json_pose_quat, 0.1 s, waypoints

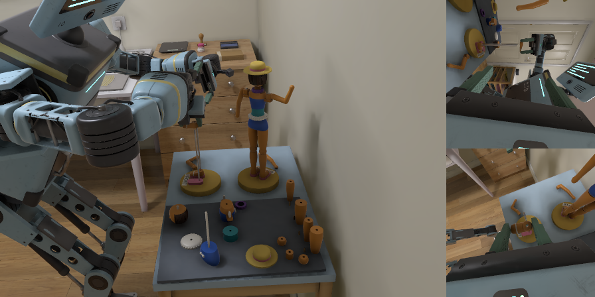R 433 -7 237, 4 63 -78, 100 -6 0, 45. L 442 271 243, -12 -99 -6, -22 -4 97, 110. Base. Camera 595 -1066 741, -6 87 -49, 100 4 -5
{"right": {"position": [0.433, -0.007, 0.237], "rotation": [0.229, -0.688, -0.644, -0.242], "gripper": 0.045}, "left": {"position": [0.442, 0.271, 0.243], "rotation": [0.683, 0.719, -0.121, 0.035], "gripper": 0.110}, "base": [0.000, 0.000, 0.000]}

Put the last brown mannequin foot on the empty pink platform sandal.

{"right": {"position": [0.431, -0.006, 0.236], "rotation": [0.236, -0.682, -0.648, -0.244], "gripper": 0.043}}
